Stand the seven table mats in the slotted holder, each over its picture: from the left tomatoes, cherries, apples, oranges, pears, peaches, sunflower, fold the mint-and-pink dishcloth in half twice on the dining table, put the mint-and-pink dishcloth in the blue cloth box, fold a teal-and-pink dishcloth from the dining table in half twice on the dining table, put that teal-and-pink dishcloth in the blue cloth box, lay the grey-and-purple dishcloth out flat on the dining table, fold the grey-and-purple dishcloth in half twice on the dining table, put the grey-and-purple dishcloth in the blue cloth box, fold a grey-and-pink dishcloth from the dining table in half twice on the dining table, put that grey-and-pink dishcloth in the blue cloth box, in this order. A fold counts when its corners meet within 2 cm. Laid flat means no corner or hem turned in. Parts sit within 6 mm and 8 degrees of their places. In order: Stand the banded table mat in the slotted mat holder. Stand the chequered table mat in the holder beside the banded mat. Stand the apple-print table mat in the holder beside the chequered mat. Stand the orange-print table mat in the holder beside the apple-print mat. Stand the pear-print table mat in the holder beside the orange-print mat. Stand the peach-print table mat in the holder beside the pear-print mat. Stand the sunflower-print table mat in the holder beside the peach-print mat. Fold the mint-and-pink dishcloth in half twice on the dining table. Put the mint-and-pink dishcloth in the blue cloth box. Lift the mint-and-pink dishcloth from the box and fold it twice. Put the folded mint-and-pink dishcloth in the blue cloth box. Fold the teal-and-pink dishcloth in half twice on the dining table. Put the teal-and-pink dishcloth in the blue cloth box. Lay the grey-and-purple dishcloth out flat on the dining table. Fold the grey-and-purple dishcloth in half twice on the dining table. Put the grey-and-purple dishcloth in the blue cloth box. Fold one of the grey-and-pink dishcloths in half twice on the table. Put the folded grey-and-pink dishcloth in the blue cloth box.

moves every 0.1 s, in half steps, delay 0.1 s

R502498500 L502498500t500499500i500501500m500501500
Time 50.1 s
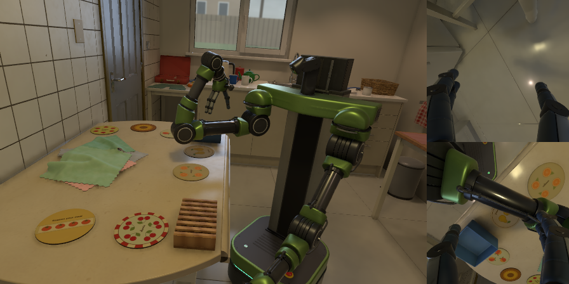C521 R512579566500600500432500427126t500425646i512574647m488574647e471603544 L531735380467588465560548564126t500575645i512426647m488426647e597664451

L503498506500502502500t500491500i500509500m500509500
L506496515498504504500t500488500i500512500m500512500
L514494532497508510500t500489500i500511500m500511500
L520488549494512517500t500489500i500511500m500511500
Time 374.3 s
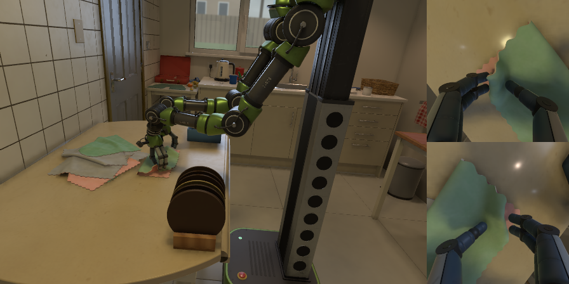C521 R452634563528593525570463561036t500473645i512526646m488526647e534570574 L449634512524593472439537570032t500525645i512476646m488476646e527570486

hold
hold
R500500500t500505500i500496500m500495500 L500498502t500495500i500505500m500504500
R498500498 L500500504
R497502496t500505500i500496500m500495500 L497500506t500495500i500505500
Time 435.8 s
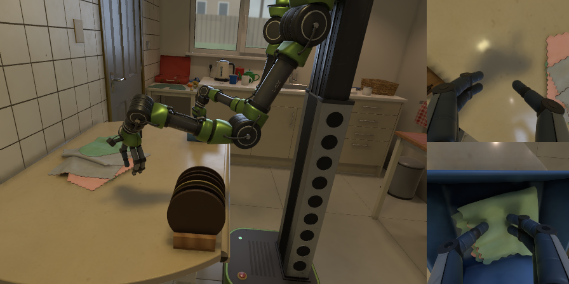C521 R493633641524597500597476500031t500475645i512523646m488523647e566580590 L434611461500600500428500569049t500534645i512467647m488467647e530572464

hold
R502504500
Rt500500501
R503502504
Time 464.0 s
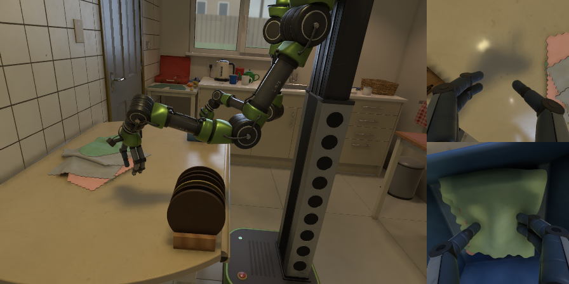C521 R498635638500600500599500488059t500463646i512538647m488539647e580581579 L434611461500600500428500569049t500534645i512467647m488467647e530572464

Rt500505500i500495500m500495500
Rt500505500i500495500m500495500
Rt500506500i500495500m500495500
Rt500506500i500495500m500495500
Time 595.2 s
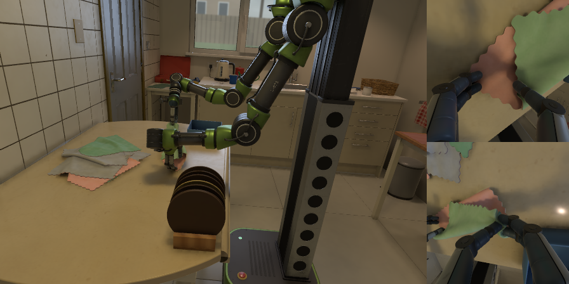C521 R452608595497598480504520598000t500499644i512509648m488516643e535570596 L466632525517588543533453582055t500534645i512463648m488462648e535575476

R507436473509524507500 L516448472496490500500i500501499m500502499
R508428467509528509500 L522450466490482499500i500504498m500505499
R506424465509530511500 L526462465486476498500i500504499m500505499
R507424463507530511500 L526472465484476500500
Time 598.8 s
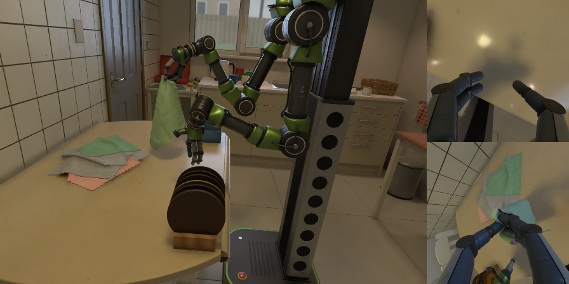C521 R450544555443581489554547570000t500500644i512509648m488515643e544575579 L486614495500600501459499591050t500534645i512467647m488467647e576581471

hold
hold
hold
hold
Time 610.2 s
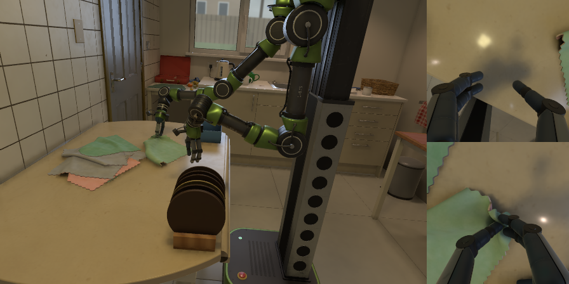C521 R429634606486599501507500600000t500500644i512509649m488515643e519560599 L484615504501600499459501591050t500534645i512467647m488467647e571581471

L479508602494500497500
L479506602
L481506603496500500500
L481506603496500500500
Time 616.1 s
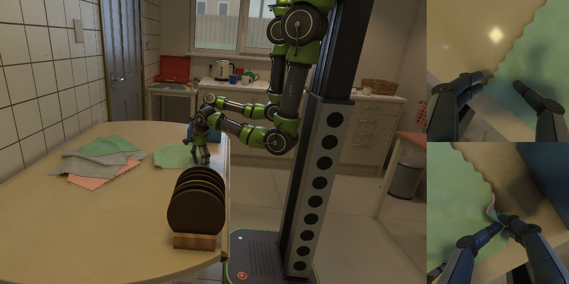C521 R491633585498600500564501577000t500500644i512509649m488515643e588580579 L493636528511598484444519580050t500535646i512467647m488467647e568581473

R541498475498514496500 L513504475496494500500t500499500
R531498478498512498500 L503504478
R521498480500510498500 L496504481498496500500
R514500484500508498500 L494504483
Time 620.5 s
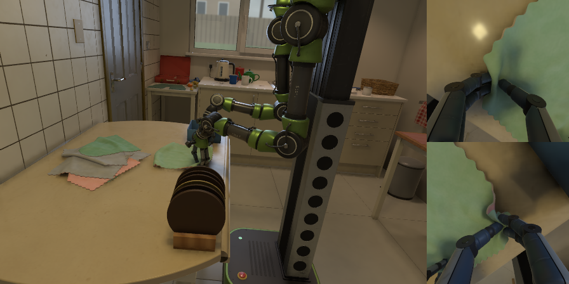C521 R498633580500600500572500570000t500500644i512509649m488515643e595579579 L491638532499600502436498576006t500508646i512485646m488484646e574581468

Lt500495500i500504501m500504501
Lt500494500i500505500m500504500
Li500506500m500506500
Li500506500m500506500
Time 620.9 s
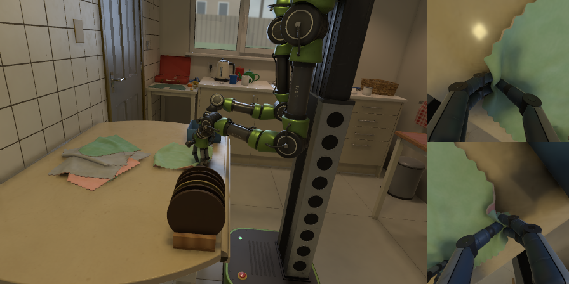C521 R498633580500600500572500570000t500500644i512509649m488515643e595579579 L491638532499600502436498576000t500505647i512489648m488489648e574581468

Lt500499499i500504499
Li500502499m500507499
Lt500492497i500507498m500506498
R500496500 L500500498t500483492i500513495m500512495
R500492498 L500494498t500476486i500519491m500518491
R500482498500502500500 L503482494t500475484i500520490m500519490
R501474494 L503468492
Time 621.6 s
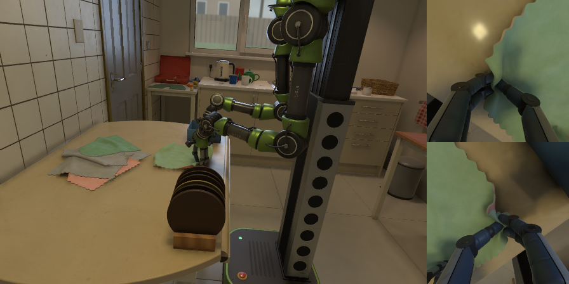C521 R498632580501600500572500570000t500500644i512509649m488515643e595579579 L491637532499600502436498576000t500502646i512490647m488490647e574581468

R499464492502502502500 L503454490498500500500m500518491
R499458490502502502500 L501446488
R497450490502504502500 L502440486498500498500
R496444485500504500500 L500434484498498498500
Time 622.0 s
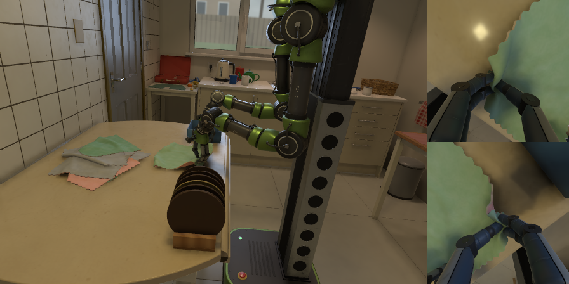C521 R497626578499600500573500569000t500500644i512509649m488515643e595579579 L491628530499600501436498576000t500502646i512491647m488490647e575581468

R494434483 L500428482
R492428481500502500500 L499422478
R494426479500504500500 L499420478
R494428479 L499418476
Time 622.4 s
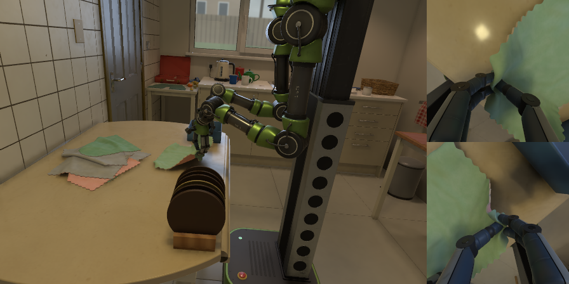C521 R496616576499600500574500568000t500500644i512509649m488515643e592580580 L491617527500600501435499576000t500502646i512491647m488490647e574581468

R494426479 L501418478
R492422479500502500500 L499418478500498502500
R493420477500502502500 L499420478
R493418477500502504500 L497418477500498504500
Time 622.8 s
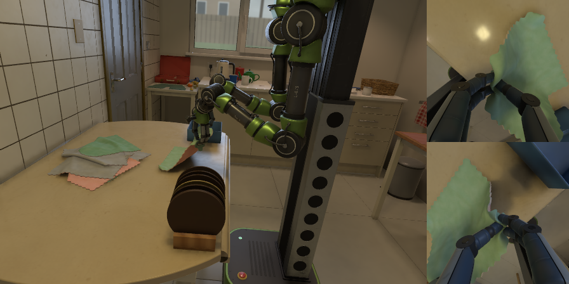C521 R494603572499600500575500566000t500500644i512509649m488515643e587581581 L491603523499600501434499576000t500502646i512491647m488490647e572581470

R494418479499502506500 L496418479499500506500
R496418481501500508500 L496418481499500508500
R496418481501500508500 L496418481499500508500
R496420481501500508500 L496420481499500508500
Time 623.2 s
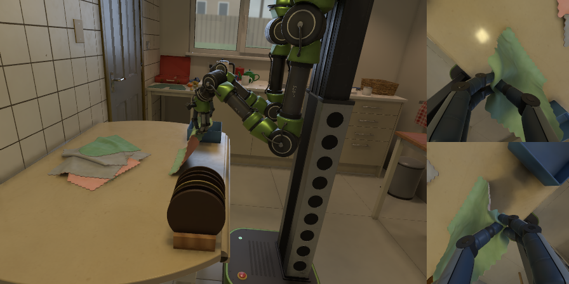C521 R493587568495600501575504566000t500500644i512509649m488515643e580581582 L489588519494600501434496575000t500502646i512491647m488490647e567581472

R496424483501500508500 L496426481499500508500
R496434485499500508500 L496434485501500508500
R497450488 L497450490
R499466492500500504500 L499466492
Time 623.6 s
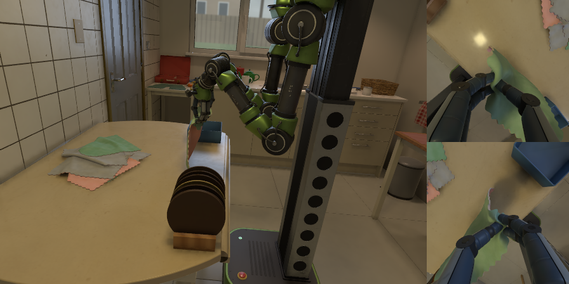C521 R492576566490600501575507566000t500500644i512509649m488515643e572581581 L488577517490600501435493575000t500502646i512491647m488490647e562581475

R500482496 L500482496
hold
hold
hold
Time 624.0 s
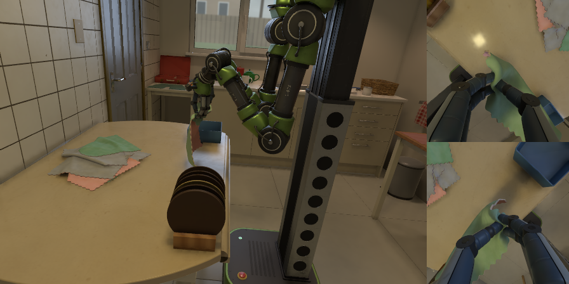C521 R491573565489599501575508566000t500500644i512509649m488515643e570581581 L488574516490599501435492575000t500502646i512491647m488490647e560581476

hold
hold
L502498498
hold
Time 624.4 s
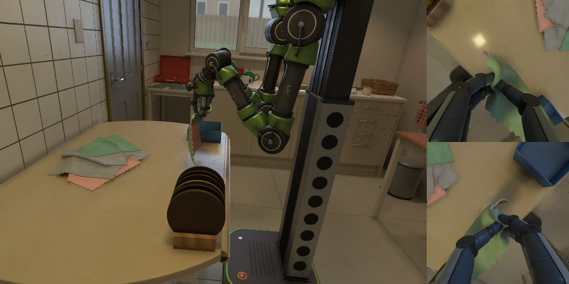C521 R491573565489599501575508566000t500500644i512509649m488515643e570581581 L488574516490599501435492575000t500502646i512491647m488490647e560581476

L502498498500500502500
hold
hold
hold
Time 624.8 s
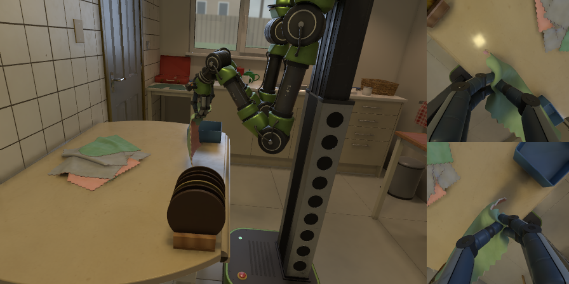C521 R491573565489599501575508566000t500500644i512509649m488515643e570581581 L488574516489599501435492575000t500502646i512491647m488490647e561581476

hold
hold
hold
hold
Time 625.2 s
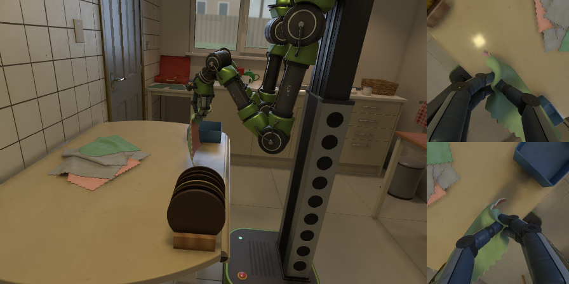C521 R491573565489599501575508566000t500500644i512509649m488515643e571581581 L488574516489599501435492575000t500502646i512491647m488490647e561581476

hold
hold
hold
hold
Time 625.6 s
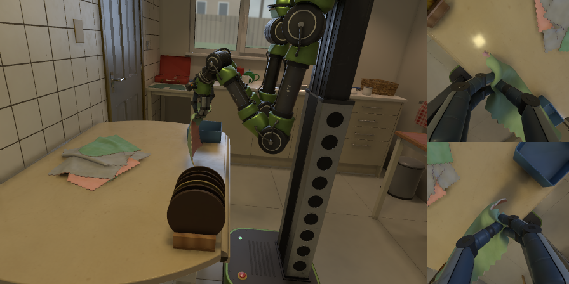C521 R491573565489599501575508566000t500500644i512509649m488515643e571581581 L488574516489599501435492575000t500502646i512491647m488490647e561581476

hold
hold
hold
hold
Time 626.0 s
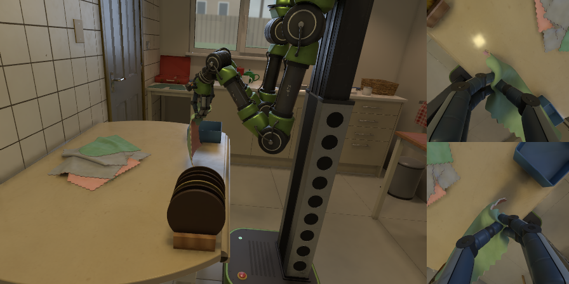C521 R491573565489599501575508566000t500500644i512509649m488515643e571581581 L488574516489599501435492575000t500502646i512491647m488490647e561581476

hold
hold
R498502500 L498502500
R494506499 L494506501
R486514500 L486514500
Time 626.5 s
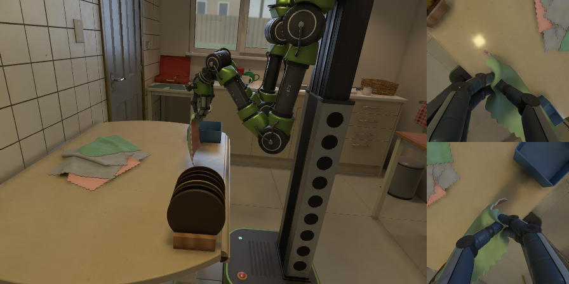C521 R491574565489599501575508566000t500500644i512509649m488515643e570581581 L488574516489599501435492575000t500502646i512491647m488490647e561581476

R478520501 L478522501
R469528502 L469528502
R461532503 L461532503
R451534504 L451534502500500500500
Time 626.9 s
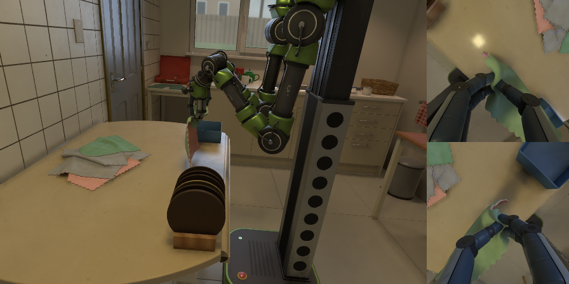C521 R486578566490599501575507566000t500500644i512509649m488515643e570581581 L483579517489599501435492575000t500502646i512491647m488490647e560580476

R443532503 L443534501
R439530503500500500500 L439532503
R437530502500500498500 L437530504500500500500
R439532505 L439532503500500498500
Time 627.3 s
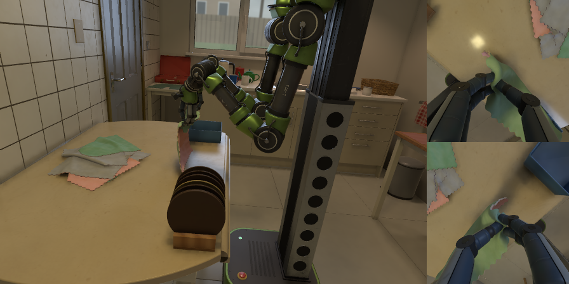C521 R474585566491600501575507566000t500500644i512509649m488515643e564580581 L471585517490600501434493575000t500502646i512491647m488490647e555580477

R441534505 L439532503
R443538503500502500500 L443538503
R447544502500502500500 L447544504500500500500
R453550502500500498500 L453550502500500498500
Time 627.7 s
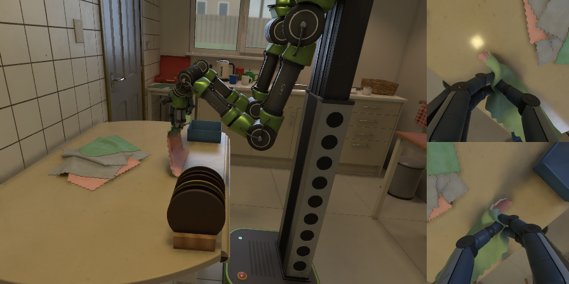C521 R465590567492600501575506566000t500500644i512509649m488515643e558579581 L462591518491600501435494575000t500502646i512491647m488490647e549579479

R459554503 L457554503
R461556503500500498500 L462556501500500498500
R461558503 L464558502500500498500
R464558502500500498500 L464558502
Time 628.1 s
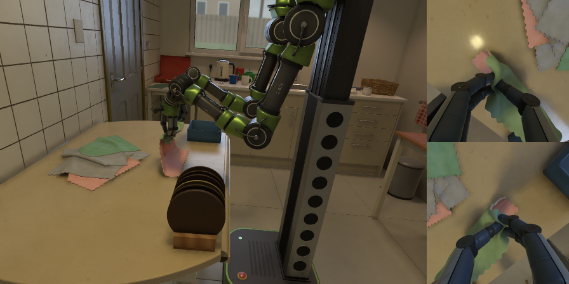C521 R458600568494600501575504566000t500500644i512509649m488515643e555578581 L454601518494600501434495575000t500502646i512491647m488490647e546578479

R464556502500500498500 L464558502500500498500
R464550502500500496500 L464552502500500498500
R466546502 L464546502498500496500
R466542502498500496500 L466542502498500496500
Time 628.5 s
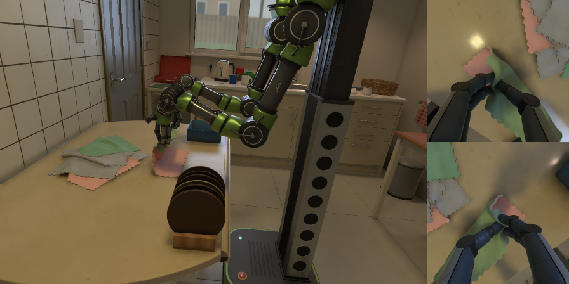C521 R450611568496600501575502566000t500500644i512509649m488515643e550577581 L447612519496600500434497575000t500502646i512491647m488490647e542577480

R466542502498500496500 L466540502500500496500
R468540502498500496500 L469540502500500496500
R471540503500500496500 L472540501500500496500
R484540502 L484540500
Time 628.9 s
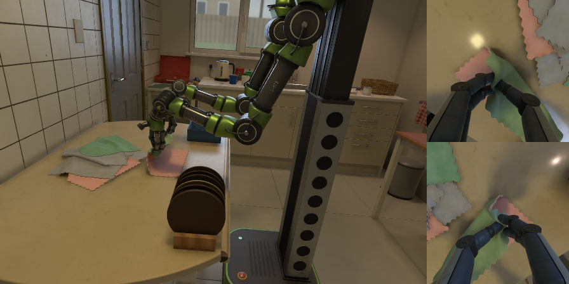C521 R445617568499600500575501566000t500500644i512509649m488515643e545575581 L442618519499600500434499575000t500502646i512491647m488490647e536575481

R496538500 L494538499
R506534499 L506534501500500500500
R510528499 L512528499
R510520499 L512520499
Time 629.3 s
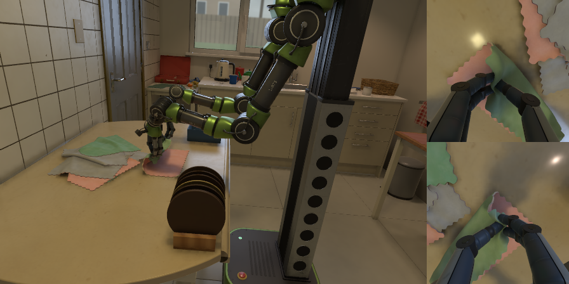C521 R445624569500600500575500566000t500500644i512509649m488515643e545575581 L442624519500600500434500575000t500502646i512491647m488490647e536575481

R508514499 L506512499
hold
L502502500
hold
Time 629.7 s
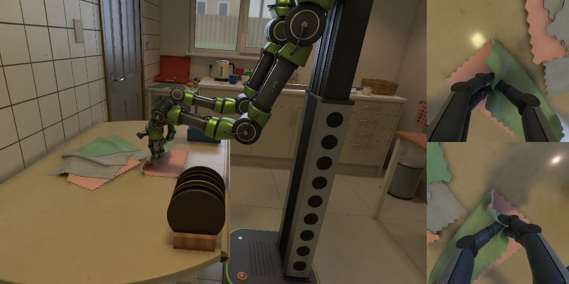C521 R445626568499600500575500566000t500500644i512509649m488515643e546576581 L442626519500600500434499575000t500502646i512491647m488490647e537575481

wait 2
R504498498500500498500 L504498498
R508500497502500496500 L508498497498500498500
R517500496505500495500 L517500494495500495500
R525500493507502493500 L525500493493500493500
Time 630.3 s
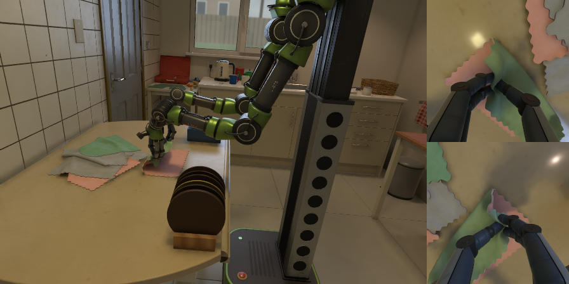C521 R446626568501600501575499566000t500500644i512509649m488515643e546576581 L443626519500600500434500575000t500502646i512491647m488490647e537575481

R533502490507502491500 L533500492491500491500
R540504489509500489500 L537500492489500491500
R540506489509500489500 L537502492487500490500
R537506490511500489500 L535504492487500490500
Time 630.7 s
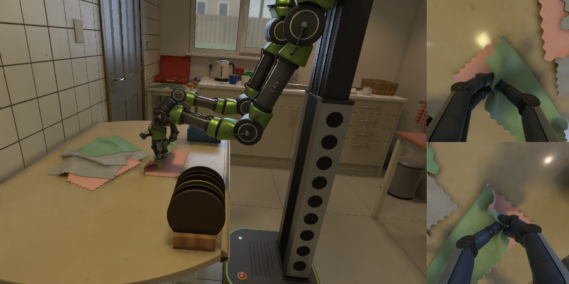C521 R452626567506600506575492565000t500500644i512509649m488515643e548577580 L448627518505600494434508575000t500502646i512491647m488490647e539576481

R535506492509500489500 L533504492489500491500
R533506492509500489500 L531506492489500491500
R531508492509500489500 L531508494489500491500
R531508492509500489500 L531508494489500491500
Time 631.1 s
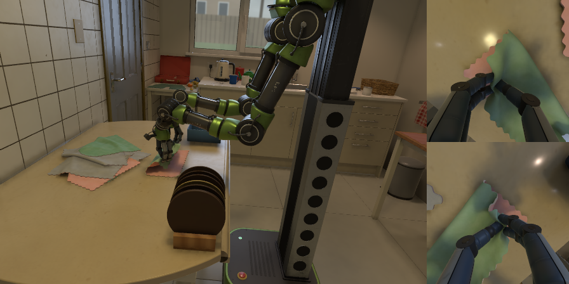C521 R458628565513598512574482564000t500500644i512509649m488515643e550577579 L454628516511598487435518574000t500502645i512491647m488490647e541576482

R529508493509500491500 L529508495491500491500
R525508495507500491500 L525508495493500491500
R519506496 L519506496495500493500
R514504498502500496500 L513504495
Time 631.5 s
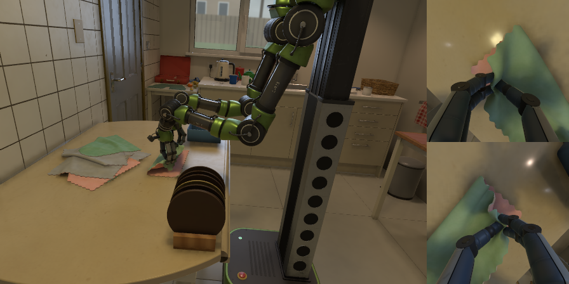C521 R462629564518597516573476564000t500500644i512509649m488515643e551577578 L458629515516597482436524573000t500502645i512491647m488490647e542576482

R508500497502500498500
L504500498498500500500
hold
L502498500
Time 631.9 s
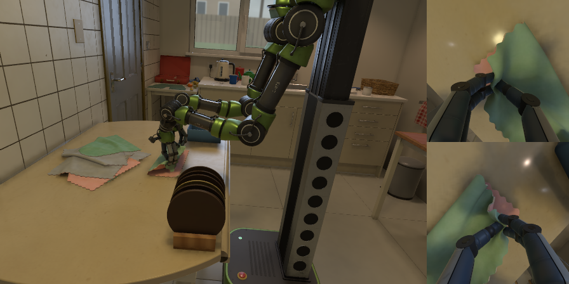C521 R463629564519597517573474563000t500500644i512509649m488515643e551577578 L459630515517597481436525573000t500502645i512491647m488490647e542576482

hold
hold
R498496502 L498494500
R496490502500500502500 L494490499502500502500
R488478501498500504500 L488480499
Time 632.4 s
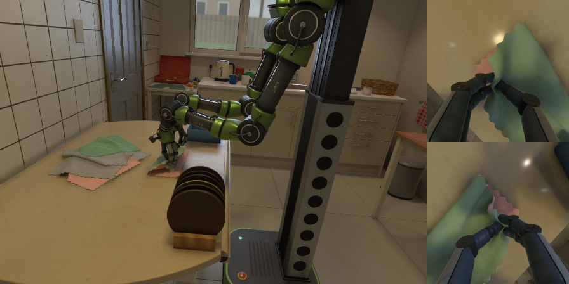C521 R463629564519597517573474563000t500500644i512509649m488515643e551577578 L459629515517597481436525573000t500502645i512491647m488490647e541576482

R480468502496500503500 L482470500503500504500
R473460503495500505500 L474460499505500505500
R469456502495500505500 L470454500507500507500
R464452502495500507500 L464452500507500507500
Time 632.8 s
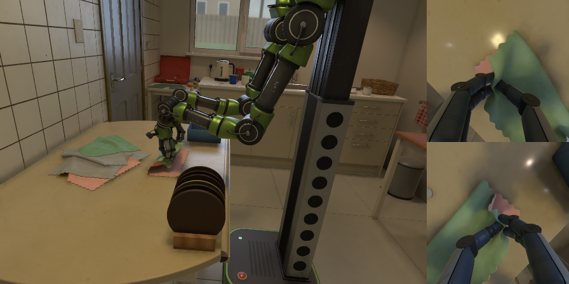C521 R459623564516598515574478564000t500500644i512509649m488515643e548576578 L455623515514598484436522574000t500502645i512491647m488490647e539575482

R460454501495500507500 L462454501507500507500
R455466503495500505500 L456466501505500505500
R451478502495500505500 L452478500
R449492504 L449492502504500502500
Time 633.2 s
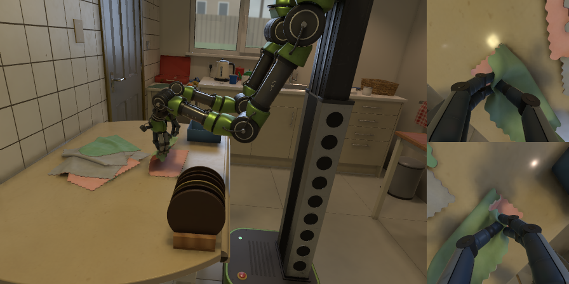C521 R451617565513598512574483565000t500500644i512509649m488515643e542574578 L447617515511599487435517574000t500502645i512491647m488490647e534573483

R447500504498500504500 L449500502
R449508504 L451508502
R453514504 L455514503502500502500
R461524503500500500500 L464522502500500502500
